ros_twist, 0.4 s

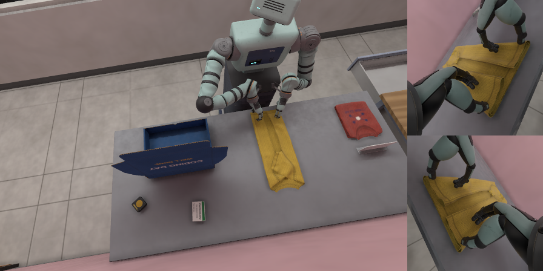R 335 -48 834, 0 0 -100, 93 37 0, 42, tips 13 12 105, 18 66 105, 4 66 105. L 335 79 835, 0 0 -100, -94 34 0, 42, tips 13 -12 104, 18 -67 106, 4 -66 105. Base. Camera 886 -379 1889, -40 0 -92, 12 99 -6

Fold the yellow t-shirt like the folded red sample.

right_twist: {linear: {x: 0.004, y: 0.003, z: -0.002}, angular: {x: 0.00, y: 0.00, z: 0.00}}
right_gripper: {position: 0.042}
right_thumb: {thumb_x: 0.000, thumb_y: 0.000, thumb_z: 0.000}
right_index: {index_x: 0.000, index_y: 0.000, index_z: 0.000}
right_middle: {middle_x: 0.000, middle_y: 0.000, middle_z: 0.000}
left_twist: {linear: {x: -0.001, y: 0.000, z: -0.001}, angular: {x: 0.00, y: 0.00, z: 0.00}}
left_gripper: {position: 0.042}
left_thumb: {thumb_x: 0.000, thumb_y: 0.000, thumb_z: 0.000}
left_index: {index_x: 0.000, index_y: 0.000, index_z: 0.000}
left_middle: {middle_x: 0.000, middle_y: 0.000, middle_z: 0.000}
cmd_vel: {linear: {x: 0.000, y: 0.000}, angular: {z: 0.000}}
